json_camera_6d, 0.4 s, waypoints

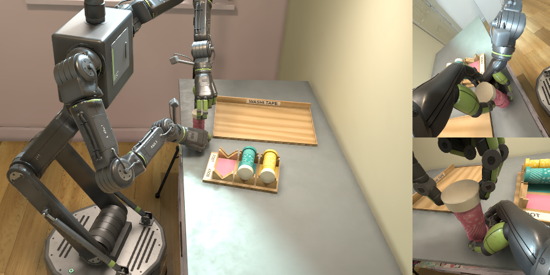R -26 6 1898, 6 19 98, 99 12 -9, 31, tips 18 13 125, 15 72 124, 6 45 63, -10 43 56, -22 42 51. L -23 -90 1838, -5 83 55, -17 -55 81, 42, tips 23 -16 124, 23 -75 125, 5 -73 125, -10 -42 56, -22 -41 51. Base. Camera 1081, 5 -83 -56
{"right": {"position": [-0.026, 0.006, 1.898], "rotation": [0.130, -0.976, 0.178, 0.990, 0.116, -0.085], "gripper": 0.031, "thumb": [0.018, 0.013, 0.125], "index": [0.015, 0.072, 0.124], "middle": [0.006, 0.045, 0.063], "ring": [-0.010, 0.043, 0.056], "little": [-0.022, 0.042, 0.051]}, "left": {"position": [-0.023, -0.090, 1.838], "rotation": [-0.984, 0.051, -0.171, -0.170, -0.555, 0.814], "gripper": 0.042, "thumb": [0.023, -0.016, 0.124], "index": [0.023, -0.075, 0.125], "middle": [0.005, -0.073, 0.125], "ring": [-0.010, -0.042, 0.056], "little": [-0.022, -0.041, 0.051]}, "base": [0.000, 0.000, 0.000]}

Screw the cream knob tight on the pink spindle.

{"right": {"position": [-0.026, 0.006, 1.899], "rotation": [0.126, -0.976, 0.177, 0.991, 0.114, -0.074], "gripper": 0.015, "thumb": [0.016, 0.046, 0.117], "index": [0.019, 0.046, 0.116], "middle": [0.006, 0.045, 0.063], "ring": [-0.011, 0.042, 0.056], "little": [-0.022, 0.042, 0.051]}, "left": {"position": [-0.022, -0.089, 1.837], "rotation": [-0.999, -0.033, -0.039, -0.014, -0.555, 0.831], "gripper": 0.027, "thumb": [0.012, -0.048, 0.115], "index": [0.022, -0.059, 0.122], "middle": [0.006, -0.060, 0.121], "ring": [-0.010, -0.043, 0.055], "little": [-0.021, -0.042, 0.051]}, "base": [0.000, 0.000, 0.000]}
